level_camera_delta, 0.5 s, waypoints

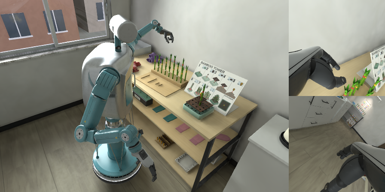R 26 822 523, -1 100 -1, 72 0 -69, 96, tips 15 -12 123, 21 106 124, 4 106 125. L 254 532 1658, 27 71 -66, -93 0 -38, 13, tips 15 -27 125, 16 -66 125, 7 -44 74. Base. Camera 879, 1 57 82, 100 -2 0

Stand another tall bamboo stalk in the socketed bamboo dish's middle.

R500500500t500500500i500500500 L498592506500500500501t500500500i500500500m500500500
